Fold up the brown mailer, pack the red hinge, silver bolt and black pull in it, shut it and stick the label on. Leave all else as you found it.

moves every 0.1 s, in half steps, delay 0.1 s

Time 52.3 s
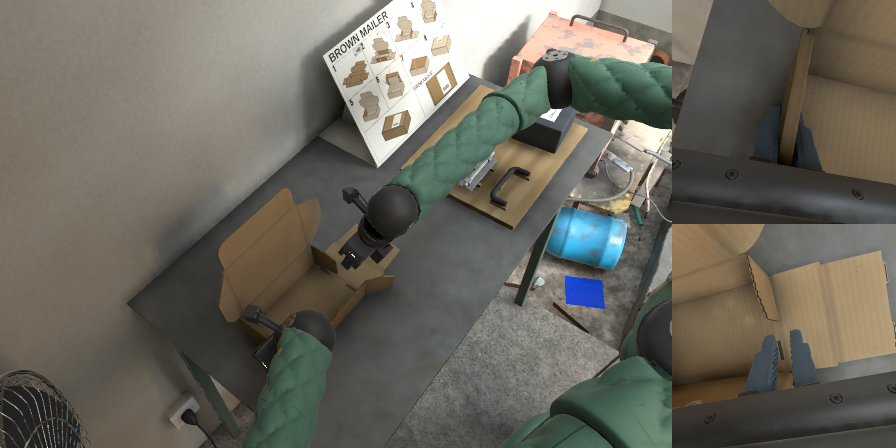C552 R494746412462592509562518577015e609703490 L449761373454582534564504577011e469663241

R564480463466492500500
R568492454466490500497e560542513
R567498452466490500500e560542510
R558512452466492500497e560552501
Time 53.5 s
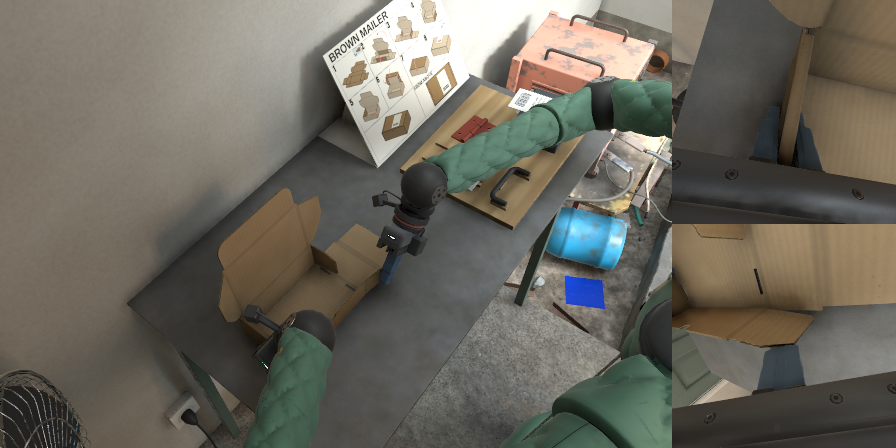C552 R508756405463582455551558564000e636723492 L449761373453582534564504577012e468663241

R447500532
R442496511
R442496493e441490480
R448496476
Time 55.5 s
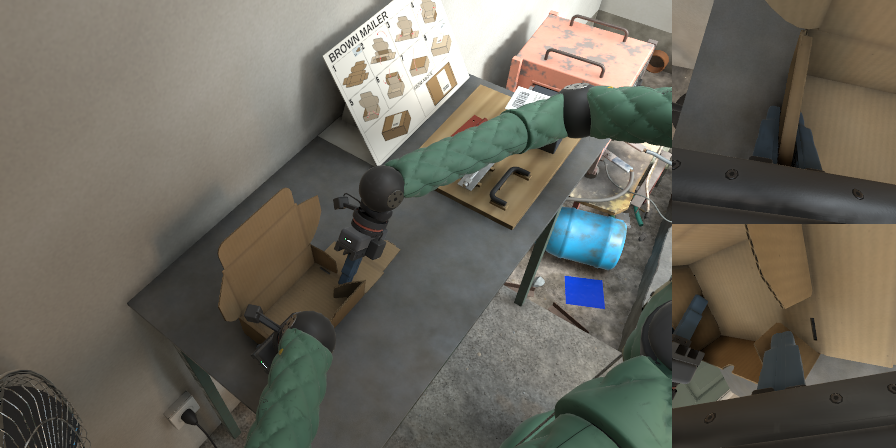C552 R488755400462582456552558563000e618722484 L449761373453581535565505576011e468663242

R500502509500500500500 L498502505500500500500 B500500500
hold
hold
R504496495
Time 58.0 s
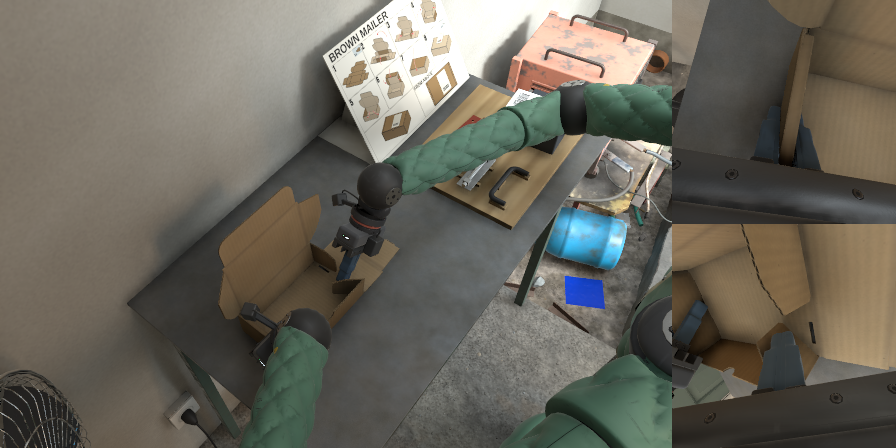C552 R487755404462582458553557563000e620720487 L449760374455582536565503576010e469663240

Re493500492 Le493500513
Re495496491 Le493496516
Re497492490 Le491492516
Re497490490 Le492490518
R503500501e498486488 Le491488521
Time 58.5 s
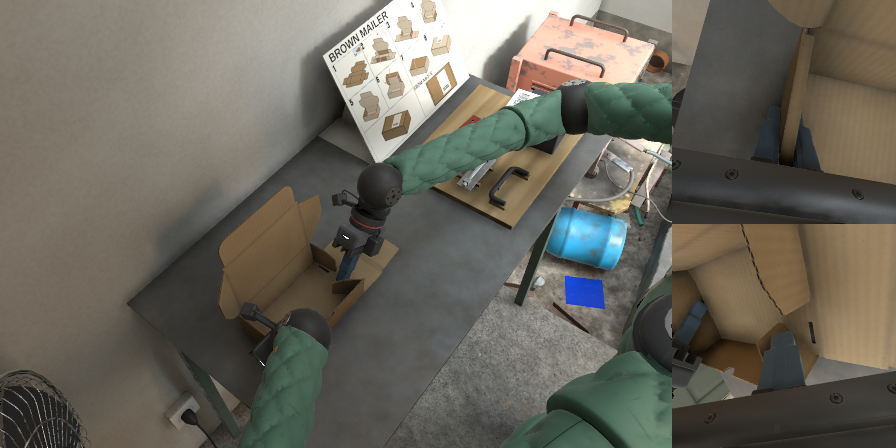C552 R487755404462582458553557563000e620719486 L449760374455582536565503576010e469661241

Re498484488 Le491484521
R504500498e498482488 L502500499e489482522
Re497482486 Le490482524
Re498480485 Le488482525
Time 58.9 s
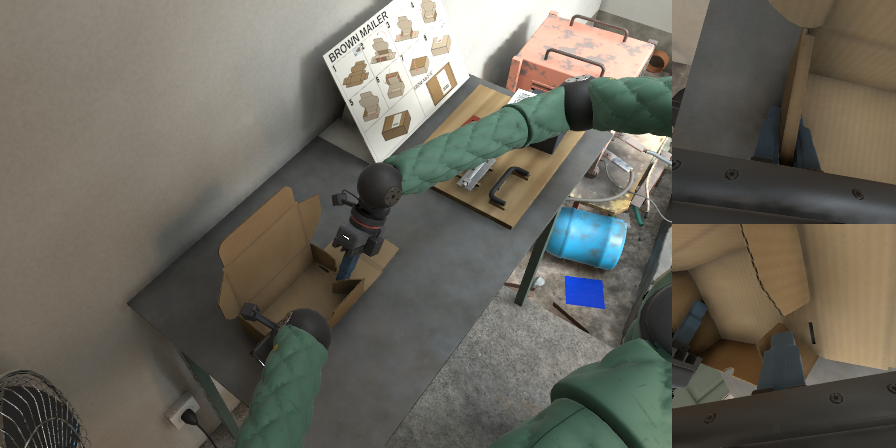C552 R487755404462582458553557563000e621715485 L449760374455582536565502576010e468656243

Re498478485 Le489480526
Re498478483 Le489480526
Re498476483 Le489480526
Re498476483 Le490480528
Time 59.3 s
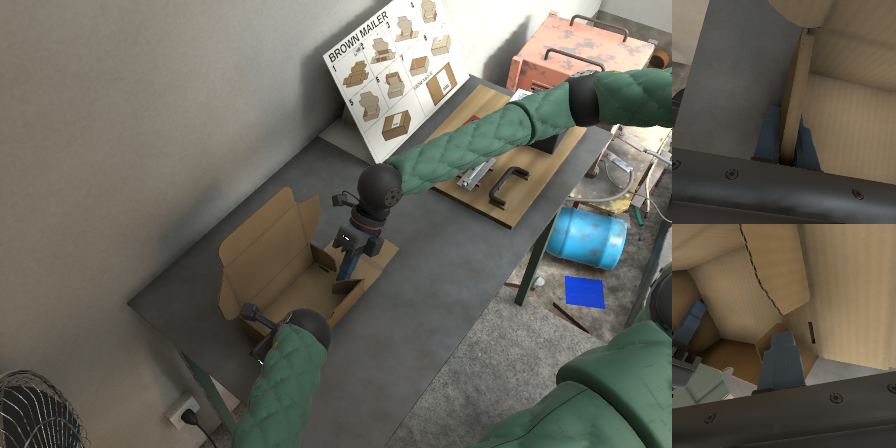C552 R487755404462582458553557563000e622710483 L448761374455582536565502576010e467651246

Re498474483 Le490480528
R503498501e495474482 Le490480528
Re495476482 Le492482527
Re495476482 Le492482527
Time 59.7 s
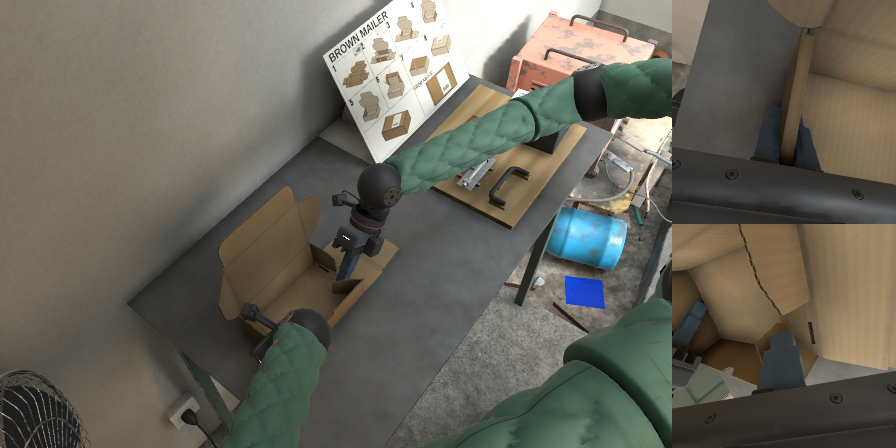C552 R487755404462582458553557563000e624703480 L448761374455582536565502576010e465644250

Re495474482 Le492484527
Re492474482 Le492482527
Re492474482 Le492484527
Re493478483 Le494486526
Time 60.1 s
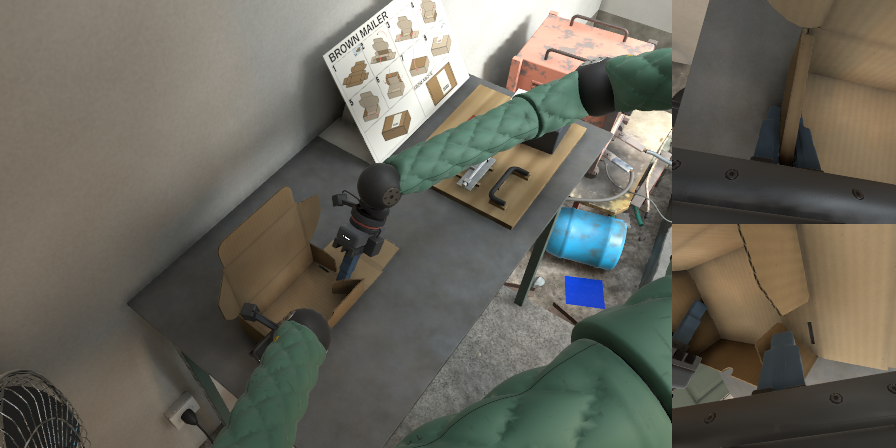C552 R487755404462582458553557563000e624698477 L449761374455582536565502576010e464639254

Re491482484 Le496490523
Re492486486 L503496501e497494520
Re491488489 Le496496518
R502494499e490490490 Le497498515
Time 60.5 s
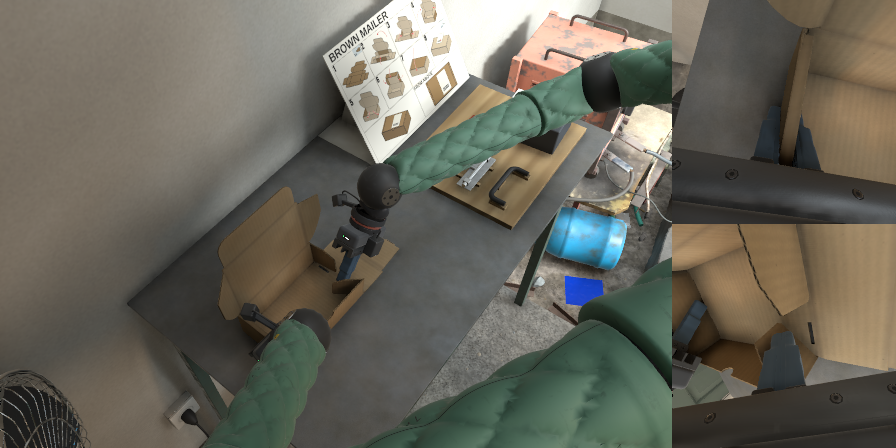C552 R487755404462582458553557563000e625695476 L449761374456582536565502576010e464637256

Re491492491
hold
hold
hold
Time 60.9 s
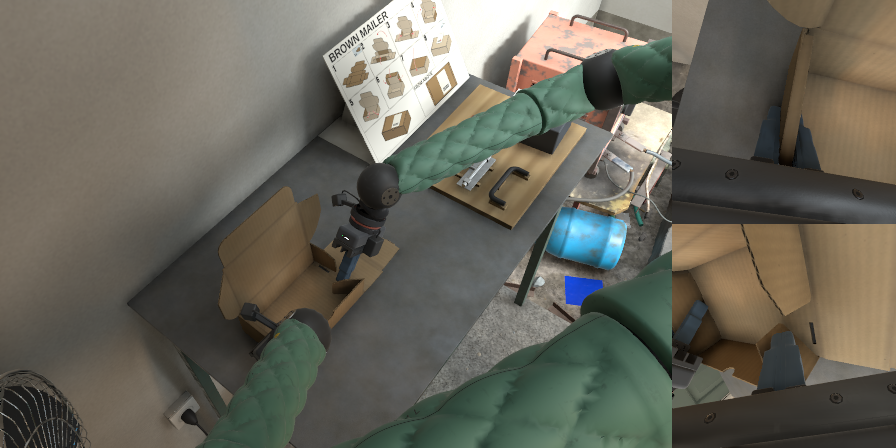C552 R487755404462582458553557563000e625693475 L449761374456582536565502576010e464636257

R504500498 L500508500
R502504495497498499500 L499520503
R498504480 L498520501
R498504467
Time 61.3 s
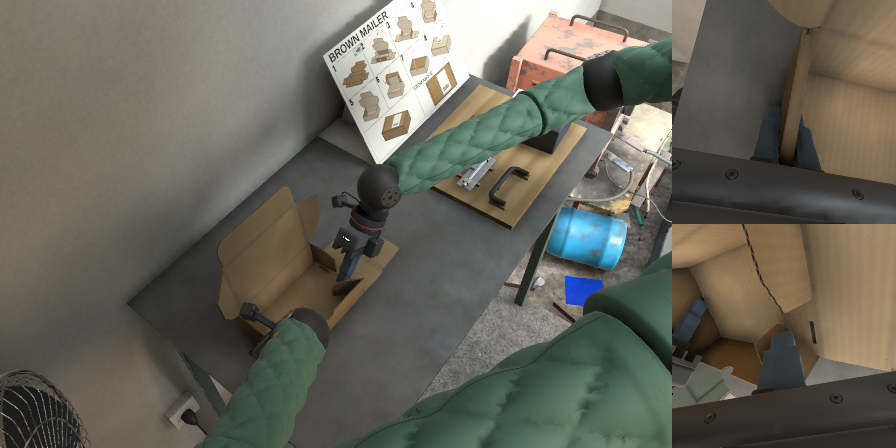C552 R487756403462582456553558563000e625693475 L449761374456583535565502576010e464636257

R502502458 L498518501
R508500461
R507498476
R501494497502500499500
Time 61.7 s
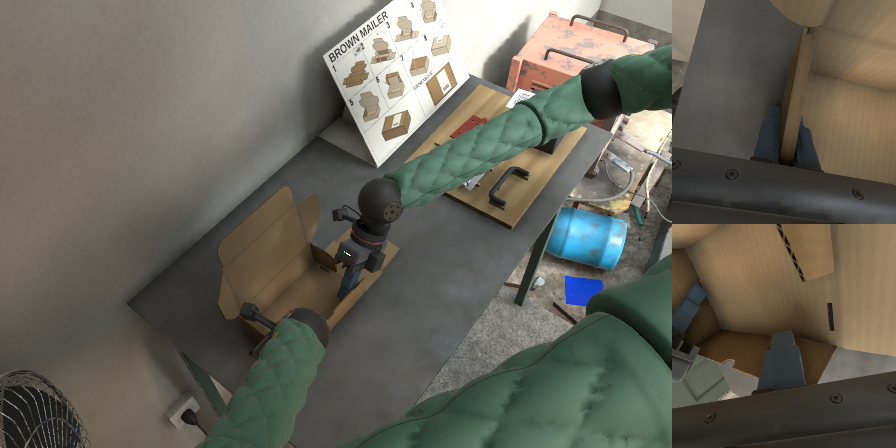C552 R488757395462582457553557563000e623696471 L449761374457583535566502575010e464636258

R482476526504500495500
R465454553508500493500e456454515
R471434559516500487500
R491426553522500481500
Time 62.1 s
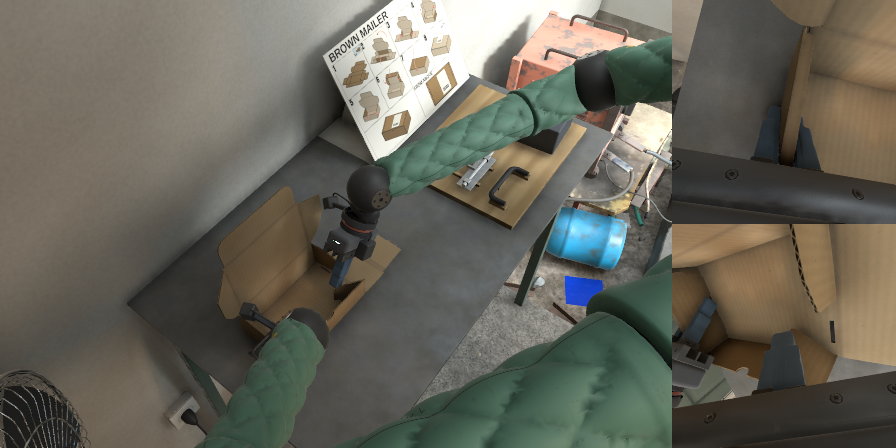C552 R483751403466585460555552565000e619691473 L449761374457583535566502575010e464636258

R518438557526500477500
R542462568526500477500
R558488576527500478500e495448537
R566508578527500478500e502456533
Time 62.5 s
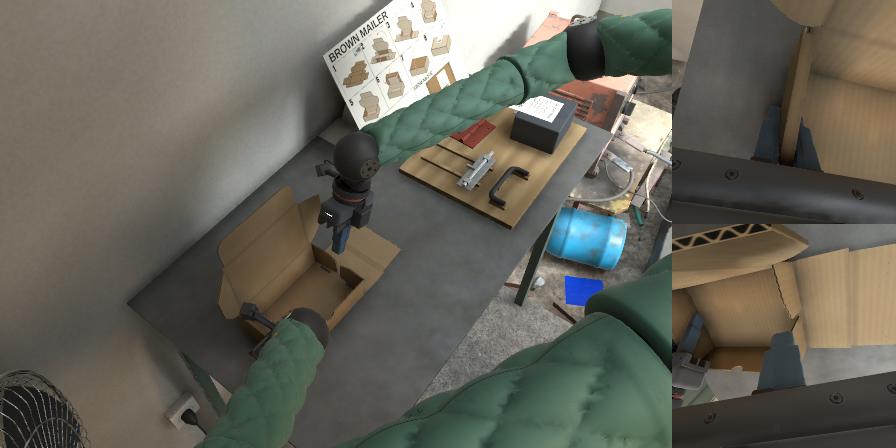C552 R488741416481595477562530573000e613678480 L449762374457583535566502575010e464636258

R567516575526500477500e503466526
R564520574526500477500e503472521
R558532576529500477500e499476514
R550546570526500477500e489486501
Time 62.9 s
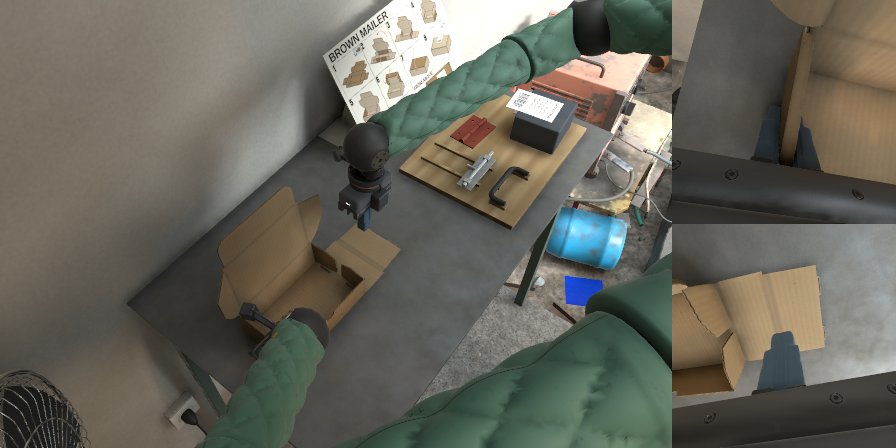C552 R503746434499600499565501576000e615668489 L449762374457583535566502575010e464636257

R538560561526500477500
R526564552525500479500
R515542531517500486500
R507514512
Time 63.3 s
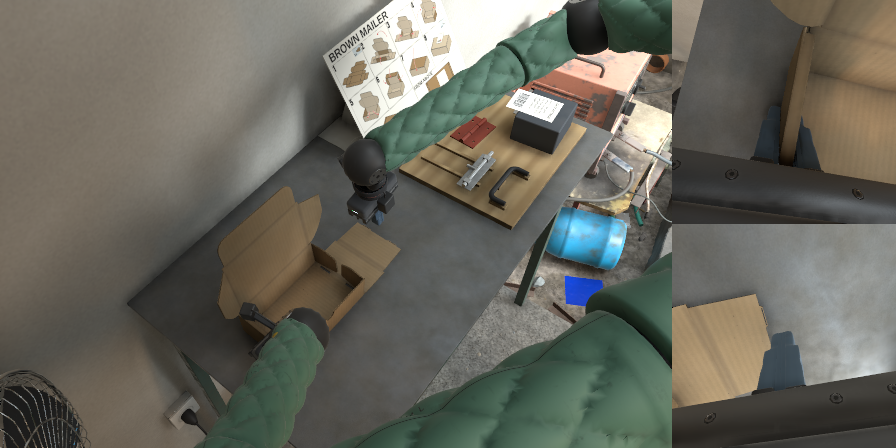C552 R509758445513598515564480574000e612668487 L449762374457583535566502575010e464636257

hold
hold
hold
hold
R499498498
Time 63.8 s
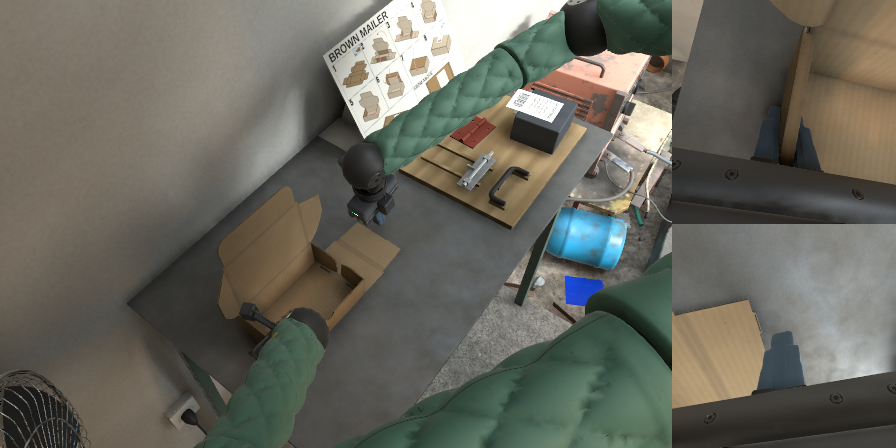C552 R509758445514598516563479574000e612668486 L449762374457583535566502575010e464636257

hold
R501498497
hold
R502498499
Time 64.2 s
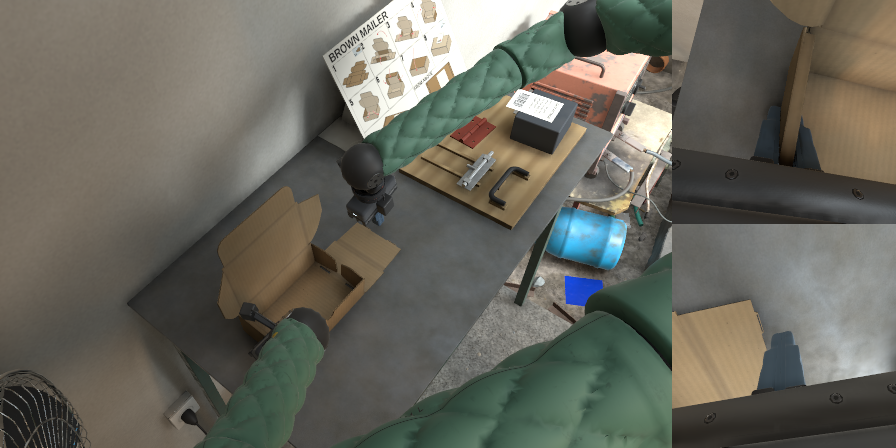C552 R508758445514598516563479574000e611668486 L449762374457583535566502575010e464636257

hold
R501506497
R501518493
R501524490
R501520493
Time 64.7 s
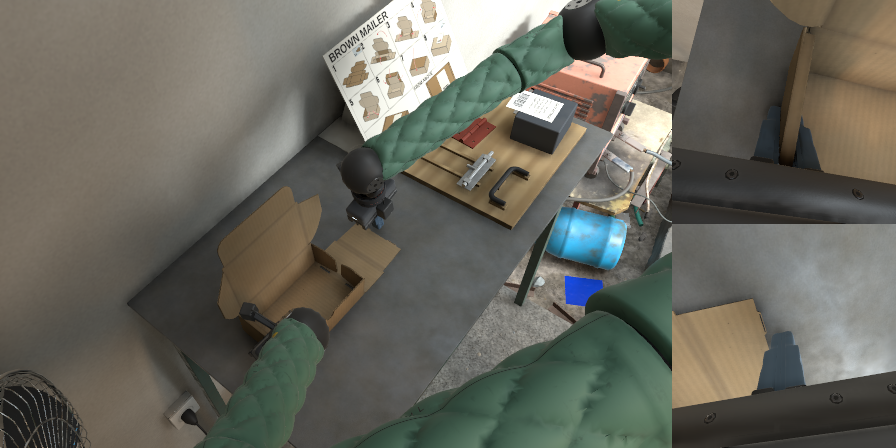C552 R508762443514598516563479575000e611671485 L449762374457583535566502575010e464636257

R497510495
R496502493
R495500491
R495500491e484500488
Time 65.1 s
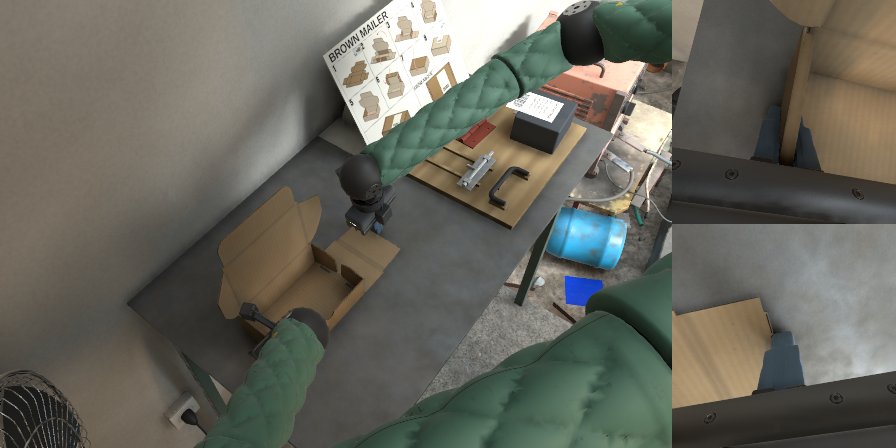C552 R507763442514598516563479574000e610671483 L449762374457583535566502575010e464636258

R495496491e486496492
R495486491
R495476491496500505500
R494468489490500510500
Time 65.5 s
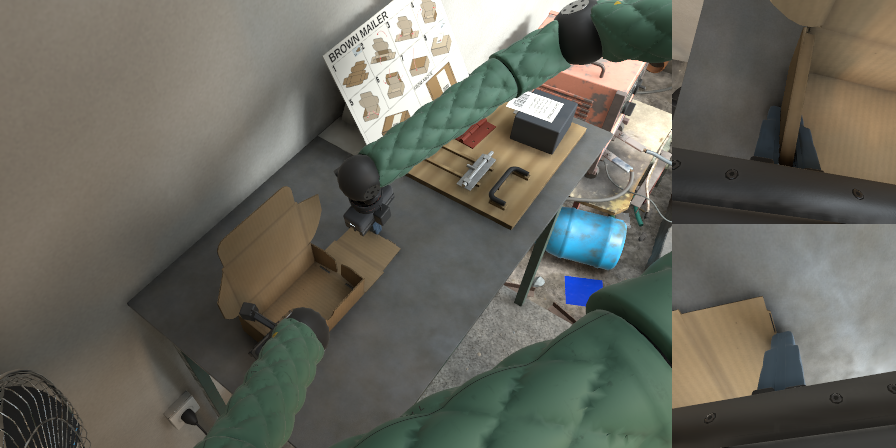C552 R507762442514598516564479574000e609670483 L449762374457583535566502575010e464636258

R491466484483500514500
R487464480477500520500
R485462476474500523520
R485460476471500525500
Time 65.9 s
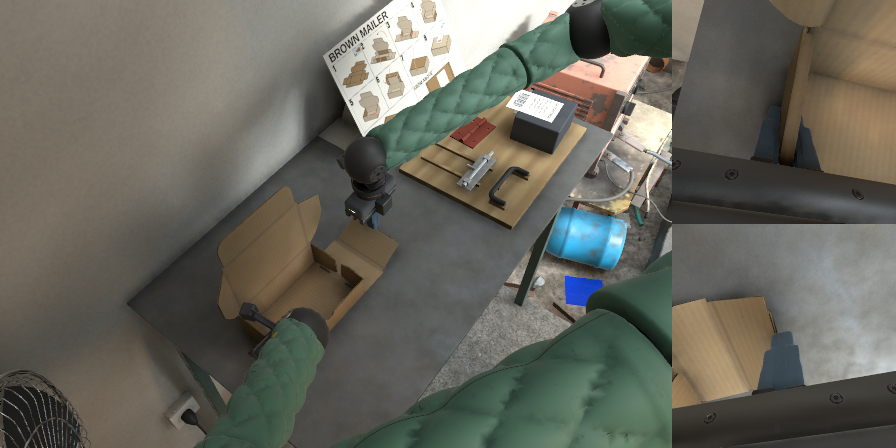C552 R505754440501600502565498576000e617671488 L449762374457583535566502575010e464636257

R483458473469500526540e541514516
R478462469471500525540
R476460472472500527530
R481470474471500525500
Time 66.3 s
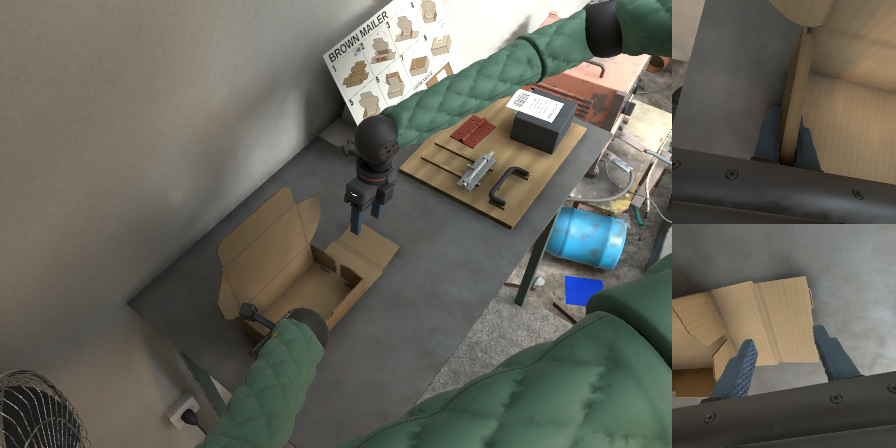C552 R500746433483597480563526573069e625674491 L448762374457583535565502576010e464636257

R485486476471500525500
R487506484474500528500
R485522485475500530500
R485530485476500531500
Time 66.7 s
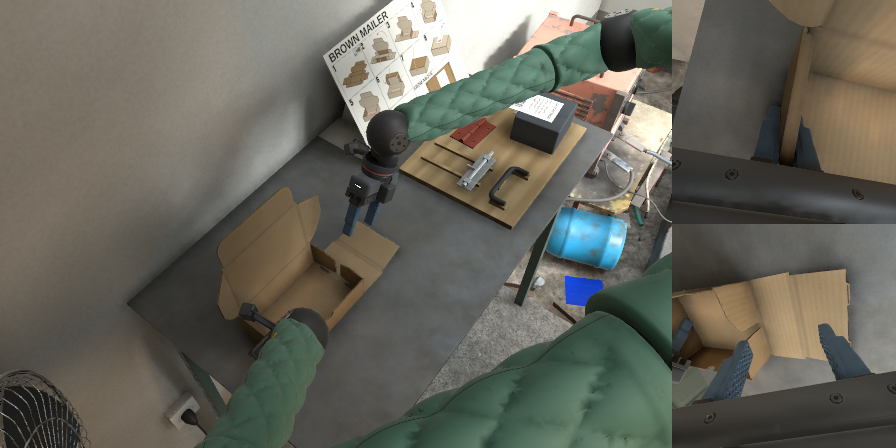C552 R496746430467587464556549567069e633681489 L448762374457583535565502576010e464636257

R483532482479498532500e532552471
R482524476486498533500
R478512473496498530494
R480506472504498520500
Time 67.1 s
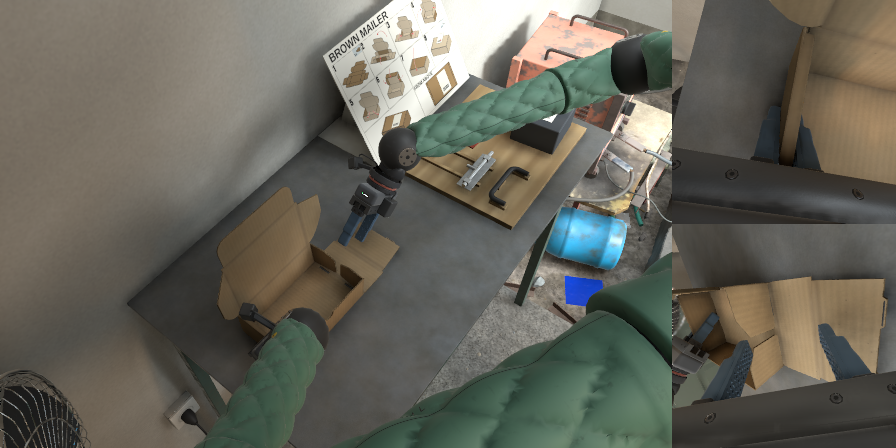C552 R492752425447571453540569560069e641694483 L448762374457583535565502576010e464636257

R480494477511500517492
R483484482514502513500
R483476482516502509492
R478472478520502507500
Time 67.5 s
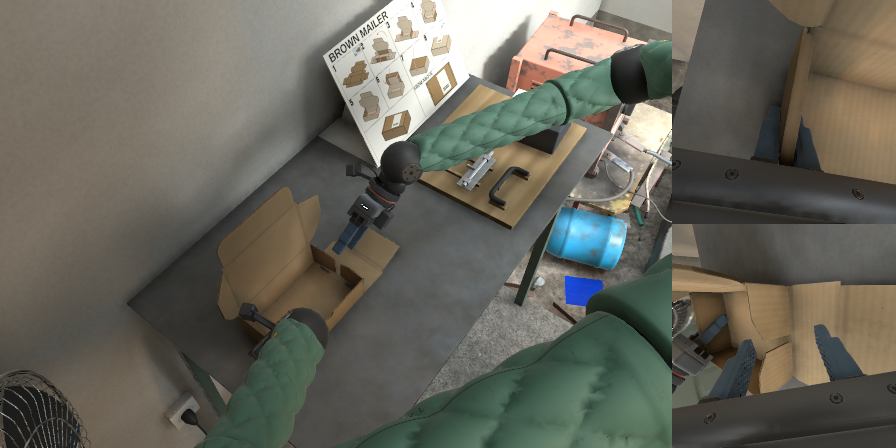C552 R488750421441570459534567566054e640695481 L448762374457583535565502576010e464636257

R475478471523504505503
R470486466526508502500
R472492465528508501505
R477496471527510499500
